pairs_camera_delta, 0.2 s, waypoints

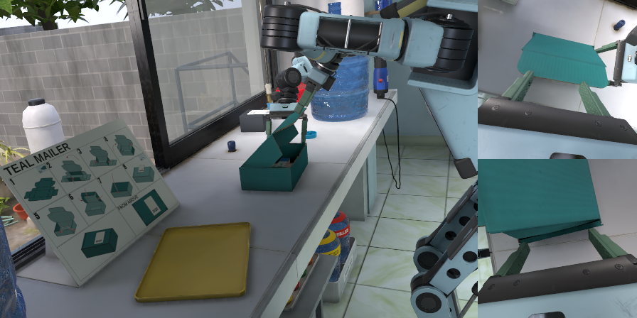R 159 -67 1553, -5 99 -10, -93 -1 37, 109. L 186 -157 1341, -42 79 45, 35 -32 88, 85. Base. Camera 524, -11 -94 -31

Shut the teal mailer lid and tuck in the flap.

R: position x=-6 y=-2 z=-3 rotation rx=-0.2 ry=-1.4 rz=-0.5 | L: position x=-1 y=+7 z=+2 rotation rx=+0.9 ry=-1.3 rz=+2.0 | base forward=+0 left=+0 turn_left=+0.0
